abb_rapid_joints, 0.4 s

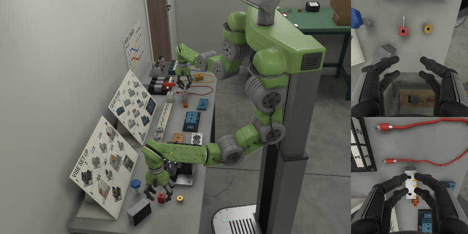R joints 68 30 38 17 147 105 -86, 292 -712 83, 0 1 -100, -97 26 0, 12, tips 18 -11 146, 18 18 147, -18 18 147, -18 -10 147. L joints 5 -9 59 61 55 -141 35, 503 233 134, 0 0 -100, -97 26 0, 43, tips 18 30 147, 18 -30 147, -18 -30 147, -18 30 147. Torso joints 829. Base. Camera 448 1146 1196, -3 -81 -59, -99 9 -7
T_ROB_R: MoveAbsJ [67.9,30.4,38.5,17.3,147.3,104.9,-85.9], vmax, fine, tool0;
T_ROB_R: g_MoveTo 12.4;
T_ROB_R: Set_thumb [18.4,-10.6,146.4];
T_ROB_R: Set_index [18.4,17.8,147.0];
T_ROB_R: Set_middle [-18.4,17.8,147.0];
T_ROB_R: Set_ring [-18.4,-10.0,146.7];
T_ROB_L: MoveAbsJ [5.1,-9.5,58.6,60.6,54.9,-141.2,34.9], vmax, fine, tool0;
T_ROB_L: g_MoveTo 43.5;
T_ROB_L: Set_thumb [18.4,29.6,146.6];
T_ROB_L: Set_index [18.4,-29.9,146.8];
T_ROB_L: Set_middle [-18.4,-29.8,146.8];
T_ROB_L: Set_ring [-18.4,29.8,146.8];
Set_torso [829.4];
Set_base [0.0,0.0,0.0];

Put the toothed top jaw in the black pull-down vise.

T_ROB_R: MoveAbsJ [67.8,29.8,38.5,17.7,147.5,104.3,-85.5], vmax, fine, tool0;
T_ROB_R: g_MoveTo 12.3;
T_ROB_R: Set_thumb [18.4,-9.8,146.3];
T_ROB_R: Set_index [18.4,17.9,146.9];
T_ROB_R: Set_middle [-18.4,17.3,146.9];
T_ROB_R: Set_ring [-18.4,-9.9,146.6];
T_ROB_L: MoveAbsJ [5.0,-9.5,58.6,60.6,54.8,-141.3,34.9], vmax, fine, tool0;
T_ROB_L: Set_thumb [18.4,29.7,146.5];
T_ROB_L: Set_index [18.4,-29.5,146.7];
T_ROB_L: Set_middle [-18.4,-29.5,146.7];
T_ROB_L: Set_ring [-18.4,29.5,146.7];
Set_base [0.1,0.1,0.0];
